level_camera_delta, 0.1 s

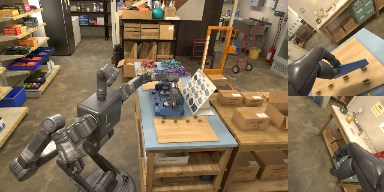R -276 719 616, 0 100 0, 72 0 -69, 26, tips 15 26 125, 24 67 125, 6 68 125, -10 40 66, -21 39 60. L 243 809 1285, 1 99 -11, -8 11 99, 0, tips 15 -39 125, 24 -52 126, 7 -54 125, -10 -41 60, -22 -40 54. Base. Camera 962, 2 49 87, 100 -3 0

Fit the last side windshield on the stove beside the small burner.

R500500500500500500499t500500500i499499500m500500500l500500500 L511485543500499500501t501493498i500504499m500502499r500500500l501501501 B500500500
